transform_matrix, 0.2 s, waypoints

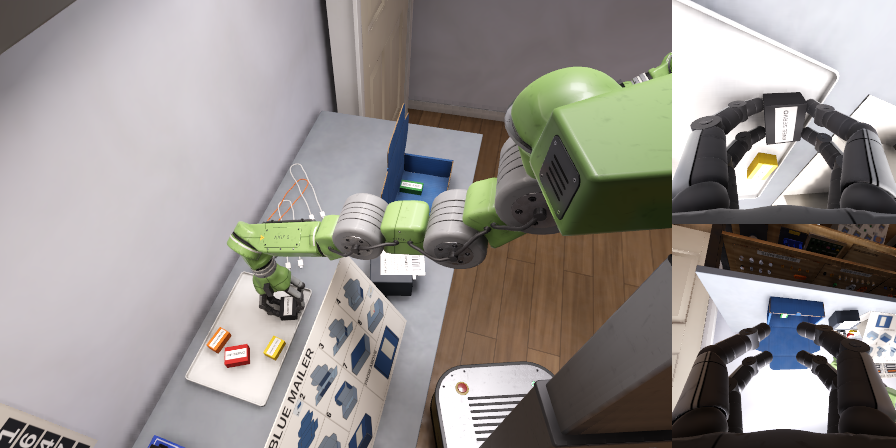R 563 -134 257, 8 74 -67, -99 11 0, 28, tips 18 -22 146, 18 22 146, -18 22 146, -18 -22 146. L 215 654 28, -17 -19 -97, 1 -98 19, 41, tips 18 28 147, 18 -29 146, -18 -28 146, -18 29 146. Base. Camera -308 451 1036, 61 5 -79, -3 -100 -9
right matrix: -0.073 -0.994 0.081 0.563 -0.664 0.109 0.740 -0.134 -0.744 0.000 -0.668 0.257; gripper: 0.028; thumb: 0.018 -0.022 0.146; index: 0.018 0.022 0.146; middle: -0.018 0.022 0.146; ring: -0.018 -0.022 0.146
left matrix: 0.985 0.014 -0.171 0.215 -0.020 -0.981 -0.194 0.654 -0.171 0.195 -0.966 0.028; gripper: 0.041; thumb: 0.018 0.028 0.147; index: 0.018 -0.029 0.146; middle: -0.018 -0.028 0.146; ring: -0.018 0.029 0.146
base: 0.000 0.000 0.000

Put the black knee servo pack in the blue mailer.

right matrix: -0.076 -0.994 0.079 0.562 -0.664 0.109 0.740 -0.133 -0.744 0.003 -0.668 0.258; thumb: 0.019 -0.022 0.146; index: 0.018 0.023 0.146; ring: -0.018 -0.022 0.147
left matrix: 0.984 0.014 -0.178 0.217 -0.021 -0.981 -0.194 0.653 -0.177 0.195 -0.965 0.049; gripper: 0.024; thumb: 0.018 0.011 0.141; index: 0.018 -0.004 0.138; middle: -0.018 -0.004 0.138; ring: -0.018 0.004 0.138
base: 0.000 0.001 -0.001
